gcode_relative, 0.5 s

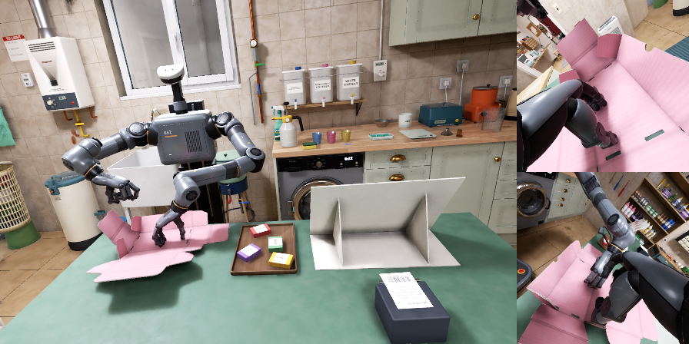R 543 -160 184, 1 6 -100, 8 100 6, 24, tips 17 19 108, 26 74 109, 6 44 75, -13 40 67. L 558 -15 20, 0 2 -100, -6 100 2, 56, tips 17 -8 124, 27 -80 125, 6 -82 124, -16 -86 121. Base. Camera 1535 334 614, -94 1 -35, 5 99 -10

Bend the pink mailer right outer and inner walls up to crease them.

T1 G91 G1 X1.2 Y14.8 Z-16.1 A-1.8 B0.1 C1.2 S26.4
T1 M100 (thumb) -0.1 -1.6 0.0
T1 M100 (index) 0.4 2.2 0.0
T2 G91 G1 X2.4 Y5.6 Z25.1 A-0.4 B0.1 C-0.2 S64.7
T2 M100 (index) 0.4 -4.6 -0.4
T2 M100 (middle) 0.0 -1.9 -0.3
M100 (base) -0.1 0.0 -0.1
